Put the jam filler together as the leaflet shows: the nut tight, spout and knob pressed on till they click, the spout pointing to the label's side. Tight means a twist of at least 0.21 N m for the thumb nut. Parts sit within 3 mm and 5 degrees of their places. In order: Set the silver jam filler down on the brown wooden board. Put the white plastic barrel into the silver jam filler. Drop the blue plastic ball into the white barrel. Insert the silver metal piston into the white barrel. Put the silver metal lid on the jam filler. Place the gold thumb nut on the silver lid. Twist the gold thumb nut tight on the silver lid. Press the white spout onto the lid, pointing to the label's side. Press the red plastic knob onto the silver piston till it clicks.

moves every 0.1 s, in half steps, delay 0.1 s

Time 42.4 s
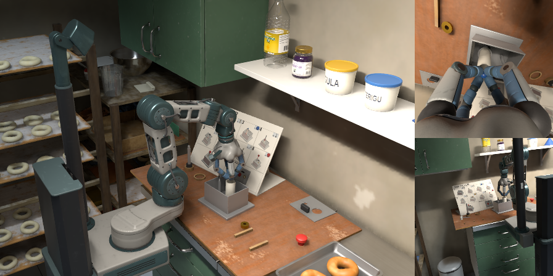C526 R520741664511599509485493599010t500486656i514500656m500515656r485500656e456656619

hold
R500500500
hold
hold
Rt500505498i491500496m500492496r508500496
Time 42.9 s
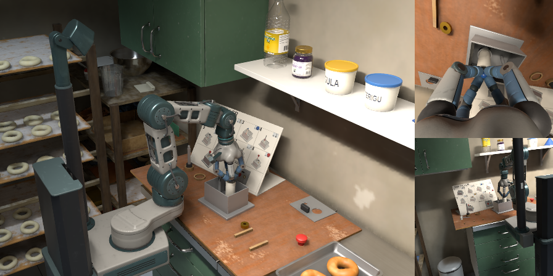C526 R520743664511599509485493599010t500486656i514500656m500515656r485500656e457656620

Rt500500499i501500500m500499500r501500500
Rt500498500i502500500m500502500r498500500
Rt500496500i504500500m500504500r496500500
Rt500493501i507500500m500507500r493500500
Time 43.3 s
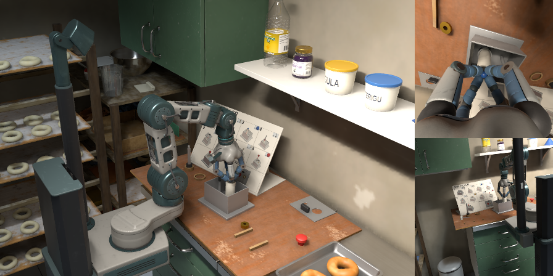C526 R520743664511599509485493599014t500484656i516500657m500517657r483500657e457656620

Rt500493501i508500500m500507500r493500500
Rr495500501
Ri503500501m500503501
hold
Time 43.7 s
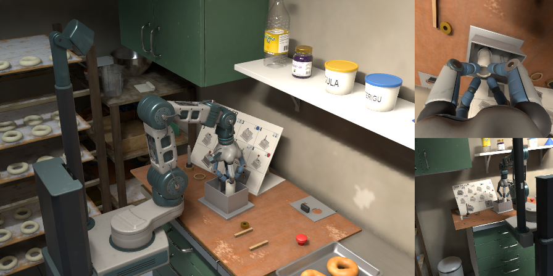C526 R520743664511599509485493599028t500476657i524500657m500523657r477500657e457656620

Rt500499500
hold
hold
R497476505t500490500i510500500m500510500r489500500
R490454516502498500500
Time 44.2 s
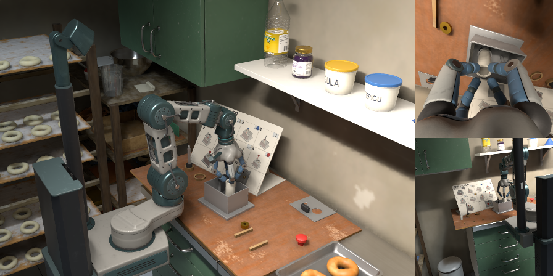C526 R520742664511599509485493599031t500475657i525500658m500525658r476500657e457656620

R476446540502492499500
R462454565502486499500
R449468587502484499500r499500500
R443480598504482499500
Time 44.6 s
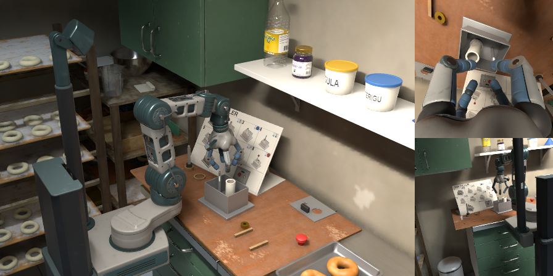C526 R515732674511599511478492597050t500466657i534500658m500534658r465500657e454656620

R440492601507482497500
R440498601507484497500
R437504603506486499500
R439506603508486500500
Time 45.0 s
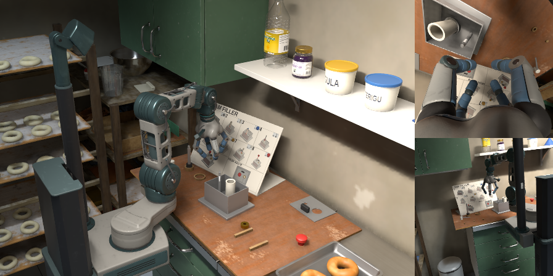C526 R502730696511598516466489594050t500466657i534500658m500535658r465500657e453656626

R442510601508488500500
R443508598509490498500
R446508592508490500500
R451508587508490500500
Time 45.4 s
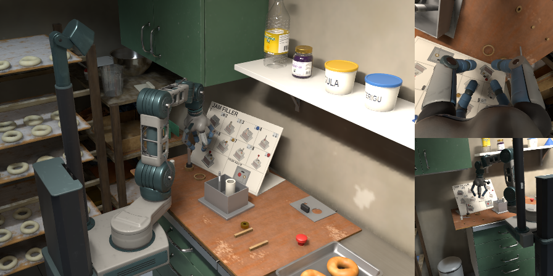C526 R490732717510597521459485590050t500466657i534500658m500535658r465500657e454656637

R460512577506492501500
R465516570504494501500
R472520559504496501500
R480524551504496499500
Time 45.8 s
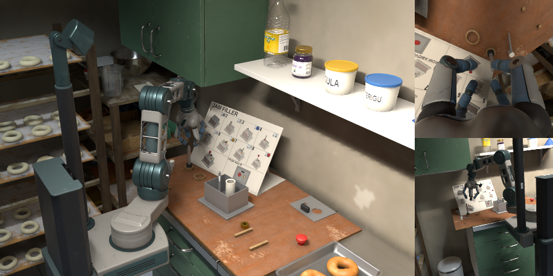C526 R481735733509597524454482587050t500466657i534500658m500535658r465500657e454657649

R487526538
R491526529
R496516516502500500500
hold
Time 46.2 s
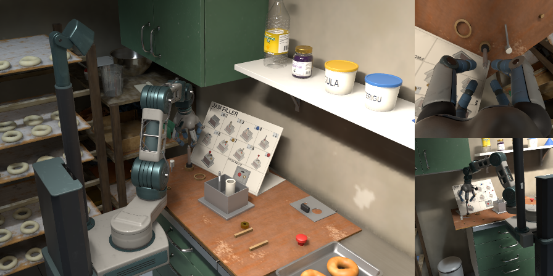C526 R479741741509596525453481586050t500466657i534500658m500535658r465500657e454660657

R500498498502500500500
hold
R500500500
R500510500t500502500i496500499m500496499r503500499
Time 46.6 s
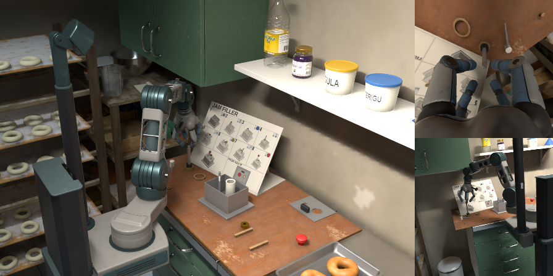C526 R478740741508596526453480586050t500466657i534500658m500535658r465500657e454660657

R498526500500498500500t500509497i485500495m500485495r514500495
R496540499t500503499i494500498m500494498r505500498
R498544500t500509497i485500494m500485494r514500495
R500540500t500499501i500500501m500500501r499500501
